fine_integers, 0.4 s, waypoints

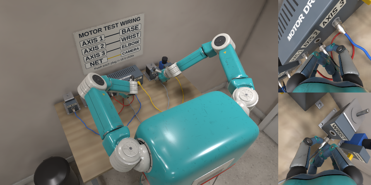R 570 -193 49, 58 8 -81, 12 -99 -1, 9, tips 0 -15 122, -17 0 77, 0 8 119, 11 0 99. L 557 78 49, 60 2 -80, 3 -100 0, 10, tips 0 14 121, -18 0 77, 0 -9 120, 11 0 98. Base. Camera -238 379 1048, 57 -30 -76, -45 -89 2
56993,-19345,4866,-29426,-1708,-9431,916,0,-1450,12179,-1743,0,7730,0,805,11928,1117,0,9859,55694,7819,4937,-29727,-399,-9864,984,0,1436,12116,-1769,0,7709,0,-888,11976,1109,0,9845,0,0,0

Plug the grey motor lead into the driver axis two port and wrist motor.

58477,-19335,4907,-29433,-1742,-9389,0,0,-606,11720,-1734,0,7946,0,-315,11234,1543,0,9166,57158,7897,4898,-29748,-387,-9824,0,0,622,11741,-1776,0,7927,0,200,11274,1561,0,9292,-11,2,-3
